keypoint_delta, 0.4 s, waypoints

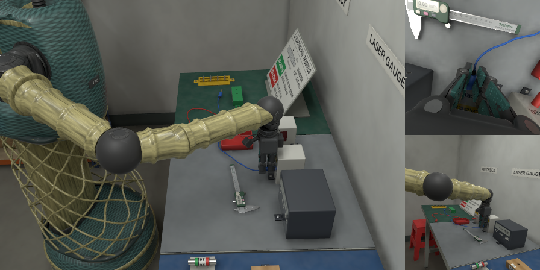R 166 943 1017, 0 100 0, 1 0 100, 13. Camera 994, -3 62 79, 100 5 0

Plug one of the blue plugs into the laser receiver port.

R499499501500501482500501516
